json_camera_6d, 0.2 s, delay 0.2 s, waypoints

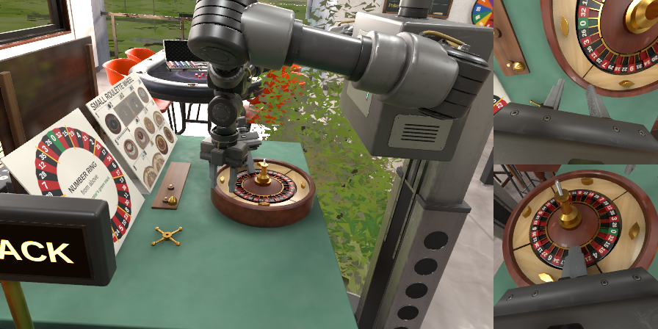R 13 19 1078, 30 91 -28, -89 16 -43, 0. L -62 53 912, -6 89 45, 94 21 -28, 42. Base. Camera 557, 6 -89 -45
{"right": {"position": [0.013, 0.019, 1.078], "rotation": [0.352, -0.378, -0.856, -0.887, 0.156, -0.433], "gripper": 0.000}, "left": {"position": [-0.062, 0.053, 0.912], "rotation": [0.346, -0.403, 0.847, 0.936, 0.208, -0.283], "gripper": 0.042}, "base": [0.000, 0.000, 0.000]}

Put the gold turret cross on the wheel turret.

{"right": {"position": [0.012, 0.018, 1.079], "rotation": [0.357, -0.377, -0.855, -0.887, 0.151, -0.437], "gripper": 0.000}, "left": {"position": [-0.150, 0.099, 0.852], "rotation": [0.051, -0.440, 0.897, 0.997, 0.081, -0.017], "gripper": 0.042}, "base": [0.000, 0.000, 0.000]}
